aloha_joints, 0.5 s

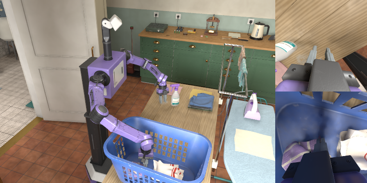R joints 79 66 66 83 -73 -66 -69, 476 -436 819, -1 -1 -100, 96 29 -1, 3. L joints 41 51 123 116 -88 -104 41, 447 179 918, 9 -10 -99, -72 -69 0, 31. Torso joints 841. Base. Camera 761 -1435 2032, -27 80 -53, 95 31 -1
[0.707, 0.898, 2.143, 2.019, -1.532, -1.820, 0.712, 0.33, 1.373, 1.143, 1.155, 1.456, -1.277, -1.155, -1.211, 0.04, 0.841, 0.000, 0.000, 0.000]

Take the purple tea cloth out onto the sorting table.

[0.709, 0.896, 2.142, 2.018, -1.531, -1.822, 0.713, 0.33, 1.370, 1.151, 1.151, 1.462, -1.281, -1.148, -1.214, 0.06, 0.841, 0.000, 0.000, 0.000]
